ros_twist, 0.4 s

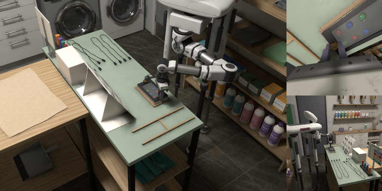R 537 17 53, -1 0 -100, -72 -70 1, 23. Base. Camera 1764 594 1287, -64 -36 -68, -51 86 2

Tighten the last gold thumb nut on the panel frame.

twist: {linear: {x: 0.000, y: 0.000, z: 0.000}, angular: {x: 0.00, y: 0.00, z: 0.00}}
gripper: {position: 0.038}
cmd_vel: {linear: {x: 0.000, y: 0.000}, angular: {z: 0.000}}
